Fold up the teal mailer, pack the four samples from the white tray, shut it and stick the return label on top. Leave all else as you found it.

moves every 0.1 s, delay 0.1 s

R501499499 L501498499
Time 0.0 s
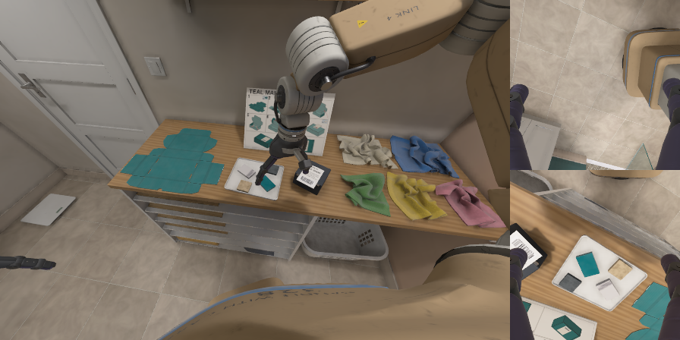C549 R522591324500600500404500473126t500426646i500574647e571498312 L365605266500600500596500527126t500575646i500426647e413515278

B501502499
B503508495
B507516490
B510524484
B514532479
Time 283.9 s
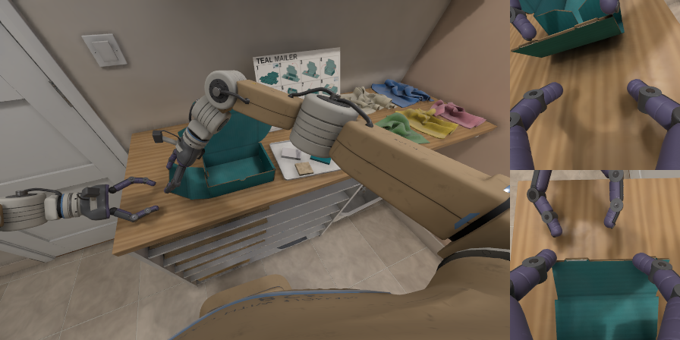C549 R444592327436575483475499597074t500454646i500545647e540540314 L426605317578544544532531411063t500540646i500461647e367552232

R544495510 L505502500500499499500
R545495510 L505502501
R536496508 L505501500500499500500
R518498503
hold
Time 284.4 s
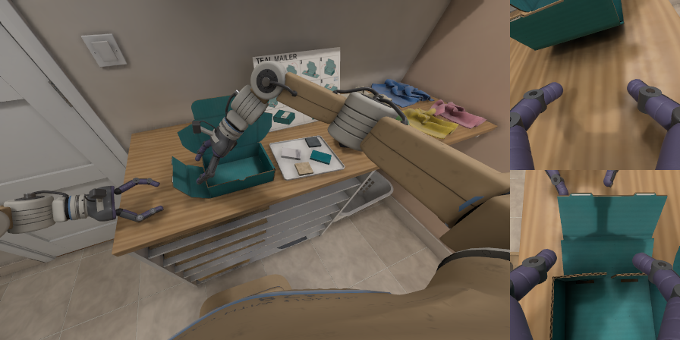C549 R463590332435574483475500597074t500454646i500545647e556543319 L427607317578544545534531411063t500540646i500461647e367553232

hold
hold
hold
R503498499
R504498499 L502498500
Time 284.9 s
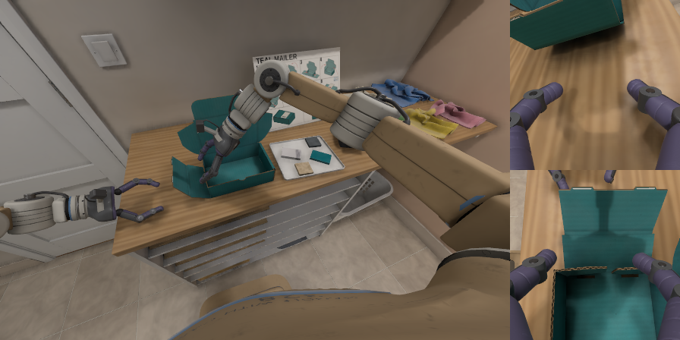C549 R464590332436575483474500597074t500454646i500545647e556543319 L427607317578544545534531411063t500540646i500461647e367553232

hold
hold
hold
R517499511500498500500 L508499502499499500500
R533500523500496500500 L514499505498498500500
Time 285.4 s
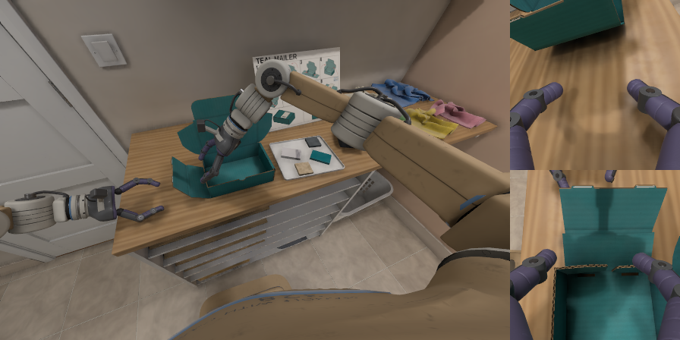C549 R466590334436575482473500596074t500454646i500545647e558542319 L428607318578544545535530411063t500540646i500461647e367553233

R540503528500496501500 L518500507498498500500
R537510525500497501500e513488503 L518500507498498500500
R527524517500498500500e508498501 L517500506
R517535509 L516500506499498500500
R510540503 L516501506498498500500
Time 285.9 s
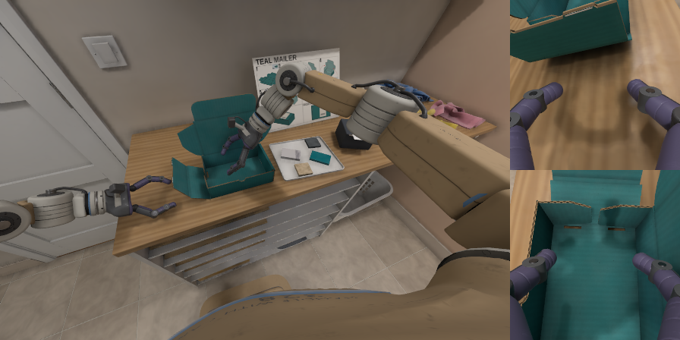C549 R481599344436574479468500595074t500454646i500545647e564542320 L436608322576545546537527411063t500540646i500461647e369556237

R506532501 L517498507498498499500
R503526498 L517500506498498499500e507503513
R501520498 L517500506e507502513
R500515498 L515498505501499501500
R501512498 L513496504503499501500
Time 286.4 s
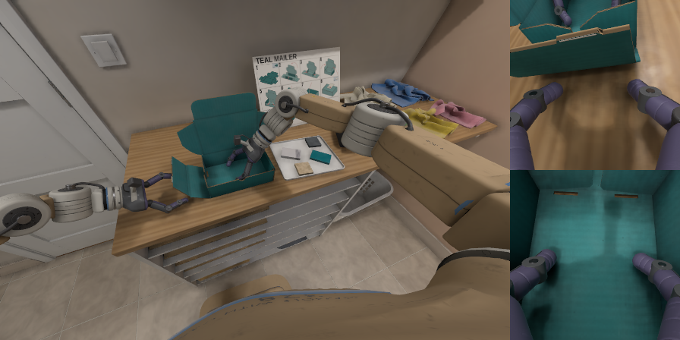C549 R482612345436574479469500595074t500454646i500544646e562548319 L445608325576546547540525412063t500540646i500461647e372557242

R502511497 L511493503507500502500
L511490504510501502500
Ri500501501 L511490505510503503500
Rt500501501i500502501 L511490505509504503500
L513489505508506503500
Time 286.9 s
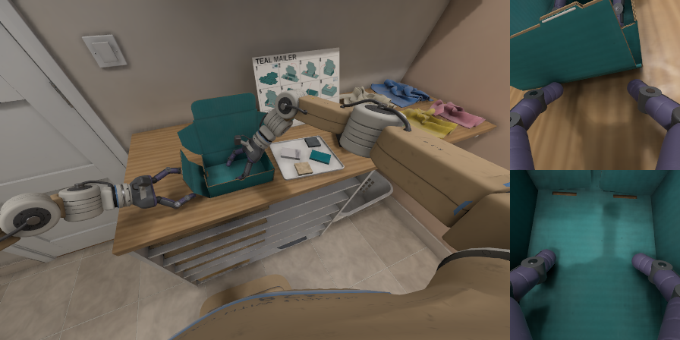C549 R482612346435573479469500595074t500454645i500544646e562548320 L450604328575541551536539415062t500540646i500461647e373558244

R502511497 L514489505506507503500
Rt500501501 L515489505502507503500
L514490505499506503500i500500499
Ri500503501 L514492505498506502500
Rt500501501 L512494505497507502500
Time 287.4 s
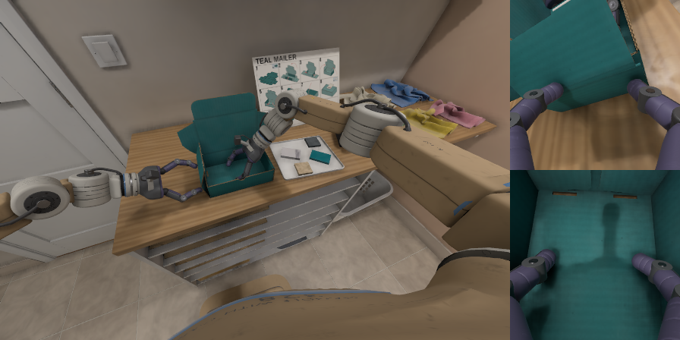C549 R482612346435573479468500595074t500454646i500544646e561548320 L457600331579543544524544413062t500540646i500461646e377556251

L509497504497507502500
L507499503496507503500
Rt500501501i500503501 L506501502495507503500
Ri500503502 L505503502494507503500i500500501
L506504502495507502500
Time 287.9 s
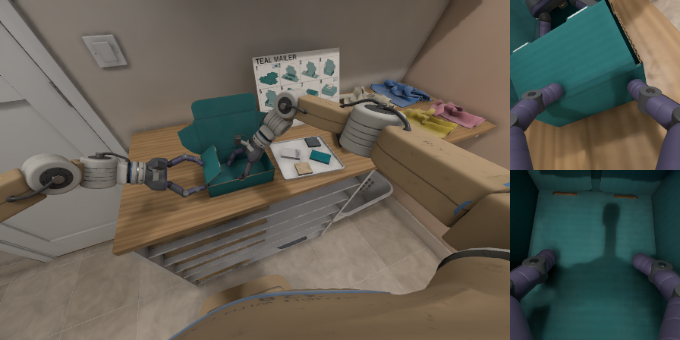C549 R482612346435573478468500595074t500455646i500544646e561548320 L460599332582549531511538408063t500540646i500461645e382551259

Ri500504502 L507505502495507503500
L507506501494507503500i500501502
L505505501494507503500
L504505501495505502500
R501512497i500505501 L504504501497503502500i500505501
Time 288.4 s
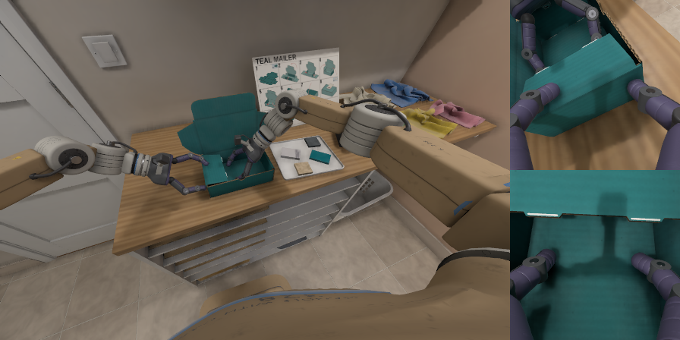C549 R482612346435573479469500595073t500454646i500544647e561548320 L461601333583553517499532405066t500540646i500458647e389547267

L503503500498502501500t500499500
Li500506501
Ri500506500 Li500506500
Lt500498500i500506500
Li500507500
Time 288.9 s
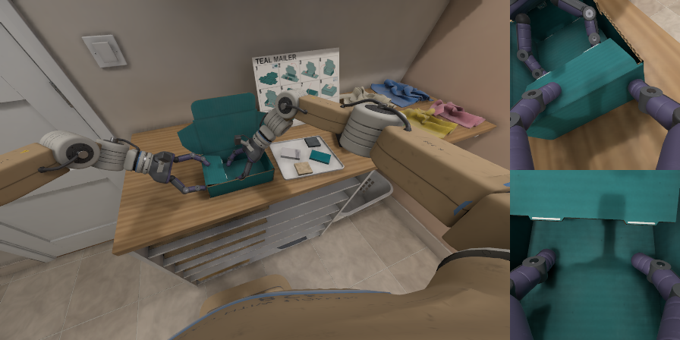C549 R482612346435573479468500595073t500454646i500544647e561548320 L461601333583554516497532405065t500541646i500459647e390546268

Ri500506500 Li500507499
Ri500507501 Lt500497500
Rt500501500 L500501502503498500500i500507499
R501512497501500498500 L498501505506497500500i500508499
L495501508508494499500t500496500
L494501510508492497500t500495500
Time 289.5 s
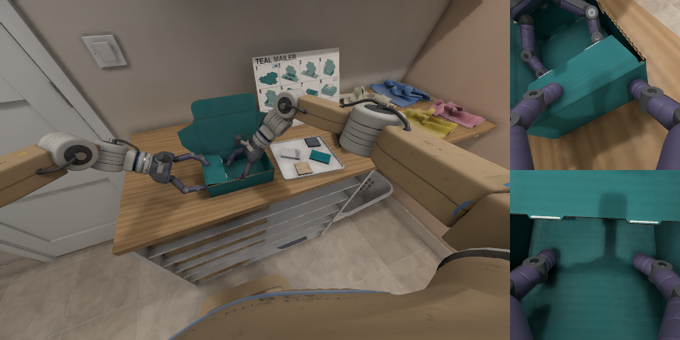C549 R482612346435573479468500595074t500455646i500545646e561548320 L461601335583553520499537407063t500542646i500462647e388548266

L493502511507491497500t500494500
L494503510505492497500t500493500i500502500
Ri500507501 L497505507502494498500t500492500i500501500
R501511498 L500507504
R501505498 L502508503i500500501
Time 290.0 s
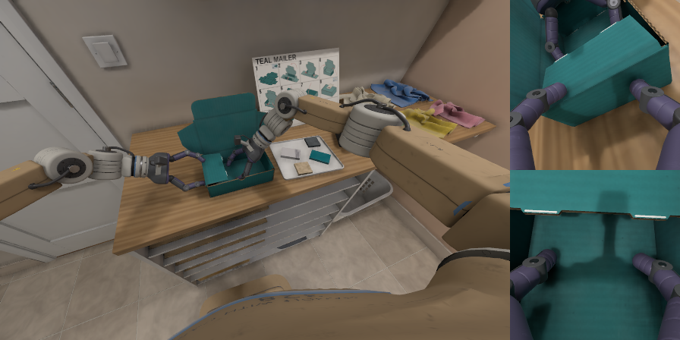C549 R482612346435573479468500595074t500455646i500545646e561548320 L458601339583546532509545411061t500542646i500464646e386552263

R501498497500501498500 L502508503t500492499i500500501
R501486498t500499501 L502508503
R500473497 L502506502i500501500
R495467495t500502500i500495500
R490471493t500513498i500478498 Lt500498500i500502499
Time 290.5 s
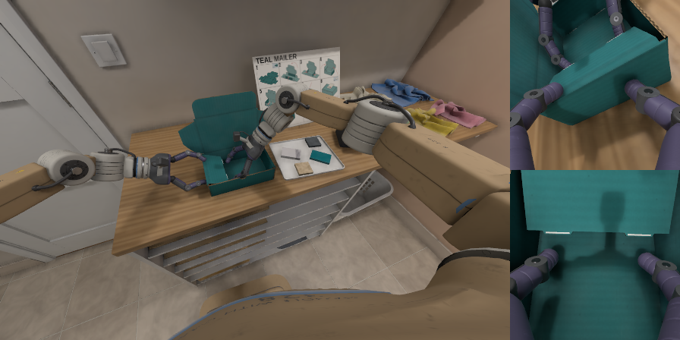C549 R482605345437574479469500595079t500455647i500551647e563544320 L459602339583546533510546412059t500535645i500460647e386553262

R483482491t500526495i500459492 Lt500500501
R479493491t500495500i500501500 Lt500502501i500504500
R482506492i500515501 Lt500503501i500505500
R488513494t500482501 Lt500503500
R492515496t500490500i500509500 Lt500503500i500505500
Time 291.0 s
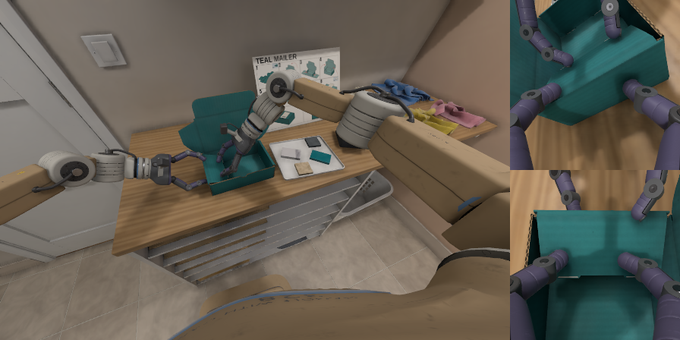C549 R474601342437575479469500595065t500459646i500540647e557544319 L459602339582546534510546412060t500537646i500460646e386553262

R494513496t500493500 Lt500503500
R497507497
Li500505500
Rt500498500
Rt500499500
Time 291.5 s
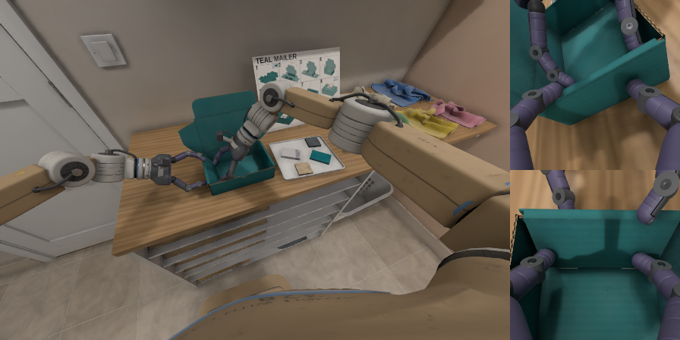C549 R471605341437574479469501595076t500452646i500544647e554545318 L459602339582546534510546412063t500539646i500460646e386553261

L500502498
R501501499501499501500 L501499499498498501500
R502501500501497501500t500500499 L502495499497497500500i500505501
R502501502t500501500 L503492500497497500500
R501501502i500501500 L504490500497497499500e500493502
R501504501501500500500 L503491501498498499500i500501500e501494503
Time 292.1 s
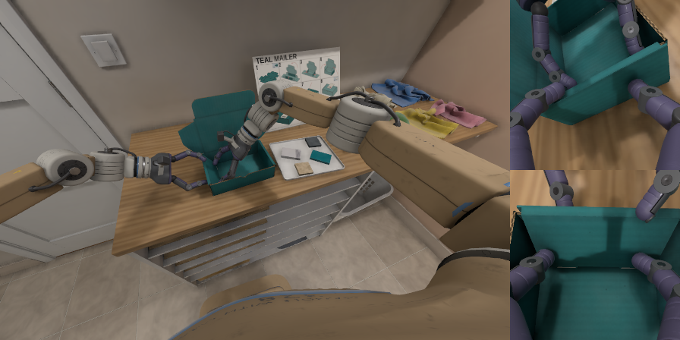C549 R472606342437574477466501594076t500452646i500544647e552544318 L460600339581548535513543411060t500541646i500464647e385551261

R500506500t500502501 L503494500i500497500
R499507499t500503501 L503496500499499499500t500498499
R497506498t500503500
R494505497
R491502495 Lt500498500
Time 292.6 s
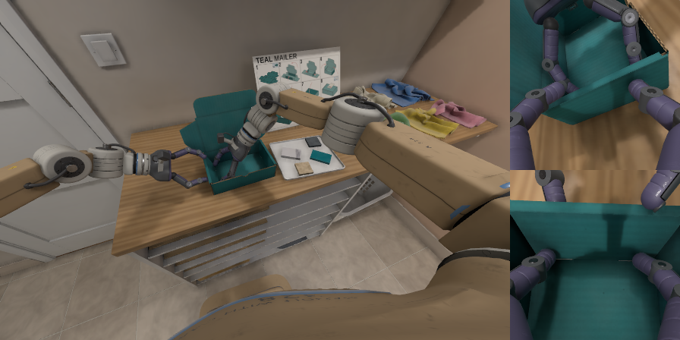C549 R471609343437574477466501594075t500453646i500545647e548544317 L460598339581548535515541410062t500541645i500462647e385550262

R488499493t500503500 Lt500497500
R486497492 Lt500497501
R486494492 Lt500496501
R487492493 L506499501
Rt500503501 L505502501t500496501
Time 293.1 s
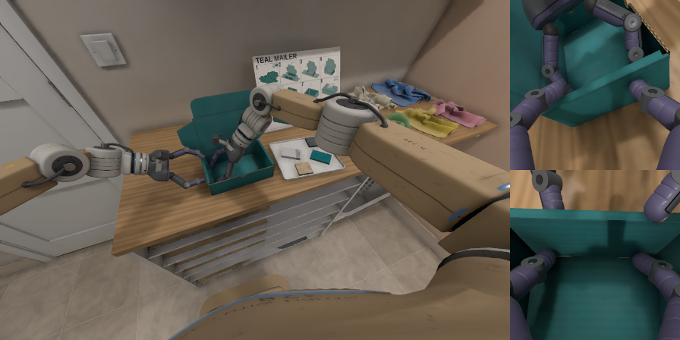C549 R467608341438575476465501594074t500455646i500545647e545543316 L460598339581548534514540409062t500540646i500462647e385550262

L504505500t500497501
R497497497 L505507500t500497501
R497498497t500501500 L506507500
R497498497 L506508500
R498499496i500499500 L506508500t500499500i500499499
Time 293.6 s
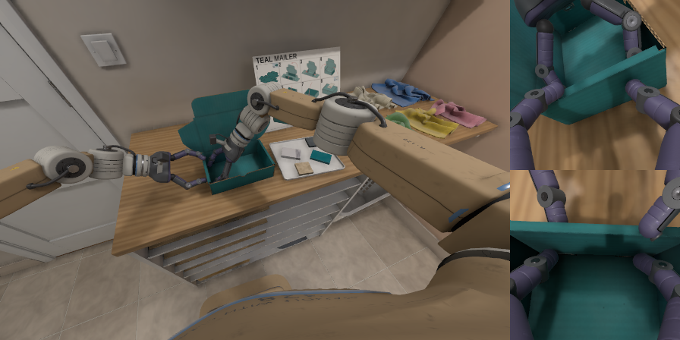C549 R466608342438575477465500594074t500456646i500545647e545543316 L459600339581548534514540409060t500538646i500461647e386551262

R499500497 L506508500
Rt500500499 L506509501t500501501
R500500498t500499500 L505509501i500502500
R501501498t500499500 L505510501t500502501
Li500503501
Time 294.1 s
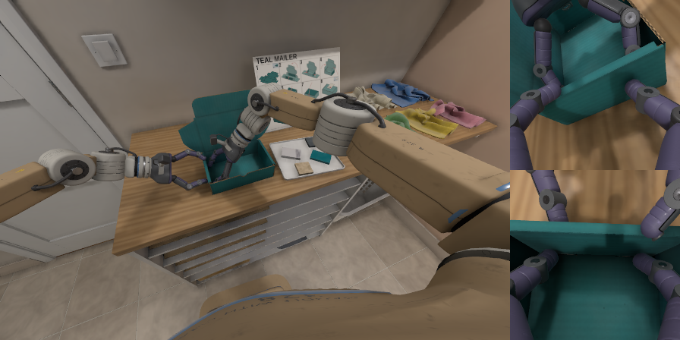C549 R467609342438575477466500594073t500456646i500545647e545544316 L459602340582547534514542410062t500537646i500459646e386552263

R502501498 Lt500502501
Rt500498500 Lt500502501i500504501
R501501499 Lt500503501
Rt500497500 Li500506501
hold
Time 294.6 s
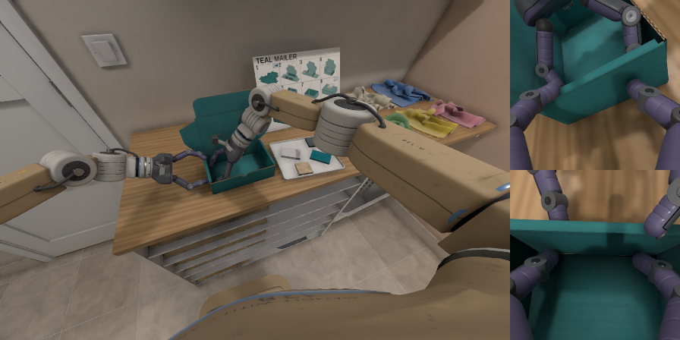C549 R467609342438575477466501594073t500455646i500545647e544544316 L460602340582546535514543411064t500539646i500459646e386553263

L504508499i500506501
L504504500i500507501
R500499499500500501500t500497500 L504500501
R500498499 L504496503i500507501
R499496500 L503493503498498500500
L502492504t500498499i500504501
